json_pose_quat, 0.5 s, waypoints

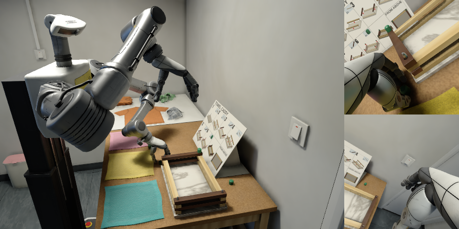R 499 -260 515, 0 0 -100, 100 0 0, 104, tips 9 -10 133, 25 112 135, 7 113 135, -11 113 131. L 426 102 27, 0 0 -100, -99 -14 0, 32, tips 15 -27 134, 25 -74 136, 6 -75 135, -11 -75 132. Base. Camera 465 -1010 771, 3 92 -39, 100 -4 -2
{"right": {"position": [0.499, -0.260, 0.515], "rotation": [0.001, -0.707, -0.707, 0.000], "gripper": 0.104, "thumb": [0.009, -0.010, 0.133], "index": [0.025, 0.112, 0.135], "middle": [0.007, 0.113, 0.135], "ring": [-0.011, 0.113, 0.131]}, "left": {"position": [0.426, 0.102, 0.027], "rotation": [0.000, -0.755, 0.656, 0.001], "gripper": 0.032, "thumb": [0.015, -0.027, 0.134], "index": [0.025, -0.074, 0.136], "middle": [0.006, -0.075, 0.135], "ring": [-0.011, -0.075, 0.132]}, "base": [0.000, 0.000, 0.000]}

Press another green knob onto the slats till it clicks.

{"left": {"position": [0.426, 0.102, 0.021], "rotation": [-0.001, -0.755, 0.656, -0.001], "gripper": 0.027, "thumb": [0.016, -0.032, 0.134], "index": [0.025, -0.070, 0.136], "middle": [0.006, -0.072, 0.135], "ring": [-0.011, -0.071, 0.132]}}
